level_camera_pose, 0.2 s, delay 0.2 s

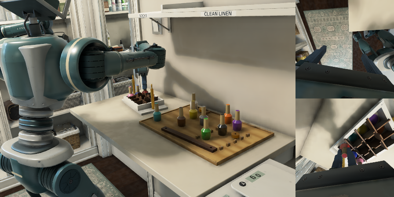R -46 406 1418, -1 100 1, -8 1 -100, 15. L -494 252 1371, 0 100 0, 30 0 -95, 110. Base. Camera 483, -2 32 95, 100 8 0
R488602605499600501492501400015 L376563593500600500530500405110 B500500500

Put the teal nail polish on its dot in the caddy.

R488602605499600501492501400030
